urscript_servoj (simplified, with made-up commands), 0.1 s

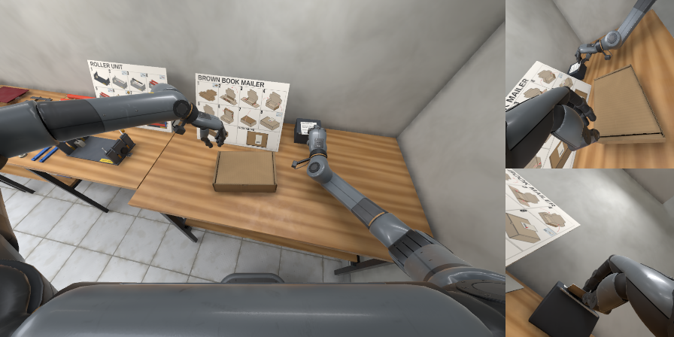R joints 19 36 -37 67 -87 -38 134, 712 -263 98, 83 -14 -54, 54 -6 84, 0, tips 17 40 123, 24 52 125, 6 54 124, -13 48 121. L joints 73 69 -80 105 101 -43 -20, 585 142 171, -2 5 -100, -41 91 6, 15, tips 17 -31 124, 25 -62 125, 6 -63 125, -14 -63 121. Torso joints 701. Base. Head 0 54. Camera 124 0 646, 59 0 -81, 0 -100 0
right: servoj([0.3338, 0.6221, -0.6383, 1.1705, -1.5227, -0.6563, 2.3407])
right: rq_move(255)
right: set_thumb([0.017, 0.040, 0.123])
right: set_index([0.024, 0.052, 0.125])
right: set_middle([0.006, 0.054, 0.124])
right: set_ring([-0.013, 0.048, 0.121])
left: servoj([1.2751, 1.1981, -1.4023, 1.8346, 1.7581, -0.7510, -0.3515])
left: rq_move(215)
left: set_thumb([0.017, -0.031, 0.124])
left: set_index([0.025, -0.062, 0.125])
left: set_middle([0.006, -0.063, 0.125])
left: set_ring([-0.014, -0.063, 0.121])
set_torso([0.701])
set_base([0.000, 0.000, 0.0000])
set_head([-0.0012, 0.9439])

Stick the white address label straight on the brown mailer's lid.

right: servoj([0.2925, 0.6366, -0.5976, 1.2724, -1.4583, -0.6399, 2.2370])
right: set_thumb([0.019, 0.051, 0.119])
right: set_index([0.023, 0.044, 0.121])
right: set_middle([0.006, 0.052, 0.123])
right: set_ring([-0.013, 0.047, 0.120])
left: servoj([1.2751, 1.1967, -1.4024, 1.8327, 1.7584, -0.7513, -0.3522])
left: set_index([0.024, -0.062, 0.125])
set_base([0.000, 0.000, -0.0004])
